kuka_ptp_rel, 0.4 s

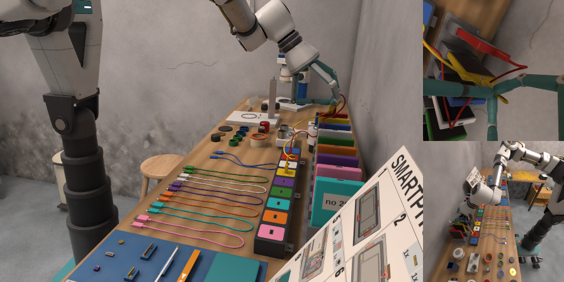R joints 108 5 -122 93 63 -61 107, 732 97 183, 62 -2 -78, 78 -11 62, 1, tips 0 -6 163, 7 2 168, -7 2 168. Torso joints 377. Base. Camera 611 -766 409, -23 90 -36, 97 25 -1

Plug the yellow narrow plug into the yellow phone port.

PTP_REL {A1 -0.29, A2 0.03, A3 -0.01, A4 -0.69, A5 0.02, A6 0.27, A7 -0.57}
GRIP(0.0)
